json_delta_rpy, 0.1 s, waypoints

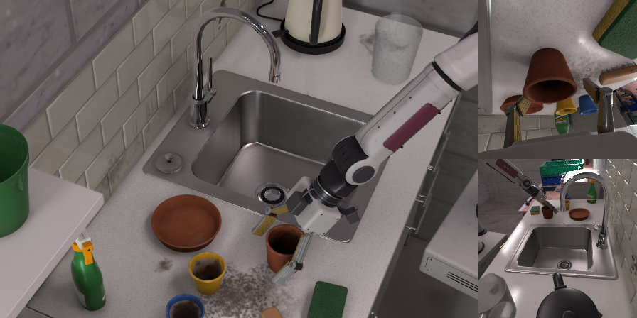R 386 460 960, 36 45 -82, -78 62 0, 116. Camera -102 1331 2241, 38 -59 -71, -83 -56 2

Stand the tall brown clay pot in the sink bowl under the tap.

{"arm": {"position": {"x": -12.1, "y": -29.3, "z": 0.2}, "rotation": {"roll": 0.0, "pitch": 0.3, "yaw": -0.2}}}
